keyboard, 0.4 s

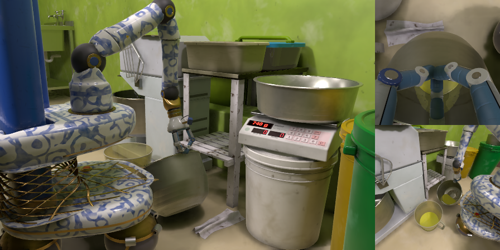R -13 453 1240, 24 93 -30, -96 19 -18, 2, tips 0 -10 143, 5 -2 139, -10 5 148. Camera 769, 0 26 96, 100 -1 0

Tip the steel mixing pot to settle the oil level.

> d31 f19 s38 i7 j6 z10
